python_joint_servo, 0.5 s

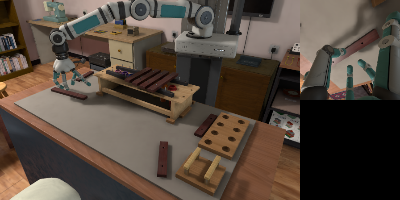R joints 51 75 36 0 69 -46, 527 -580 72, 0 0 -100, 100 -10 0, 45, tips 0 -30 146, 111 -36 131, 18 25 146, -18 24 147, -113 -37 129. Torso joints 711. Base. Camera 1327 190 571, -81 -31 -50, -36 93 0
arm.servo_j([0.893, 1.308, 0.625, 0.000, 1.207, -0.796])
arm.gripper.move(0.045)
arm.move_thumb(0.000, -0.030, 0.146)
arm.move_index(0.111, -0.036, 0.131)
arm.move_middle(0.018, 0.025, 0.146)
arm.move_ring(-0.018, 0.024, 0.147)
arm.move_little(-0.113, -0.037, 0.129)
torso.move(0.711)
base.move(0.000, 0.000, 0.000)

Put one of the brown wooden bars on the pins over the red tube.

arm.servo_j([0.893, 1.324, 0.623, 0.000, 1.192, -0.796])
arm.gripper.move(0.044)
arm.move_index(0.113, -0.037, 0.129)
arm.move_middle(0.019, 0.025, 0.146)
arm.move_little(-0.112, -0.037, 0.130)
